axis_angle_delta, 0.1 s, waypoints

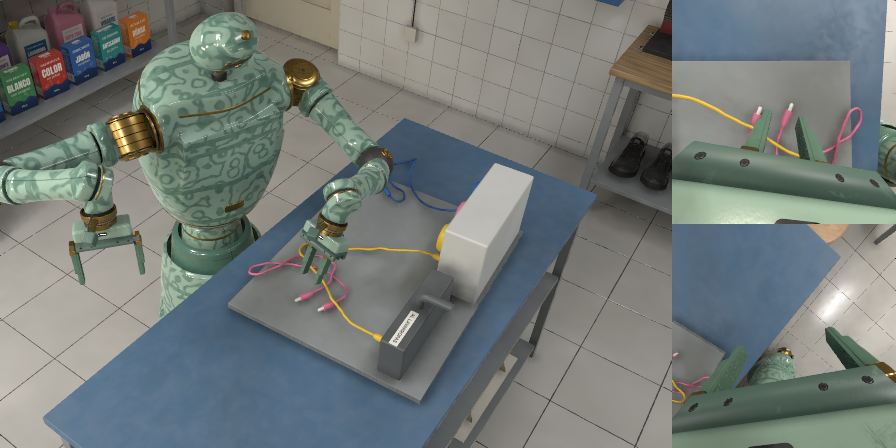R 418 -430 986, 19 -6 -98, -34 -94 -1, 110. L 551 -12 862, 3 -40 -91, -99 -14 3, 34. Base. Camera 1523 -708 2057, -59 47 -65, 59 81 4

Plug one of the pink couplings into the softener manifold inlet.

right position: 0.0 0.0 0.0
left position: -1.4 -0.4 -0.1; rotation: 0.12 -0.16 -0.98 9.4
base: 0.0 0.0 0.0
